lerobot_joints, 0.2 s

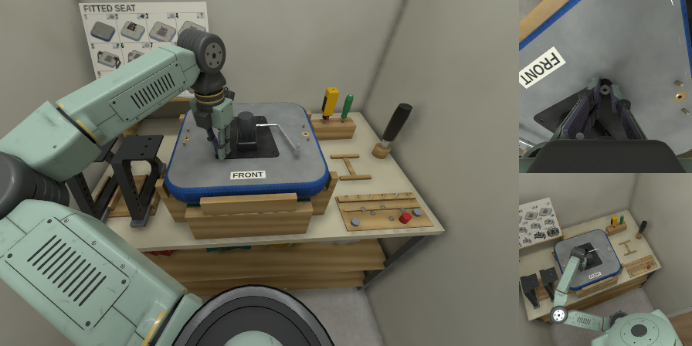R joints -64 105 75 104 72 100 -13, 687 73 946, 1 0 -100, 51 86 0, 16. Torso joints 599. Base. Head -4 47. Camera 235 -6 1328, 68 -5 -73, -7 -100 0
{"j1.pos": -63.8, "j2.pos": 104.9, "j3.pos": 75.3, "j4.pos": 104.3, "j5.pos": 71.7, "j6.pos": 99.7, "j7.pos": -13.4, "grip.pos": 13, "t1.pos": 598.5, "forward.pos": 0.0, "left.pos": 0.0, "turn_left.pos": 0.0, "pan.pos": -4.0, "tilt.pos": 47.0}

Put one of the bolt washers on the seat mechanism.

{"j1.pos": -63.7, "j2.pos": 105.0, "j3.pos": 75.3, "j4.pos": 104.3, "j5.pos": 71.7, "j6.pos": 99.7, "j7.pos": -13.4, "grip.pos": 20, "t1.pos": 598.4, "forward.pos": 0.0, "left.pos": -0.1, "turn_left.pos": 0.0, "pan.pos": -4.0, "tilt.pos": 47.0}
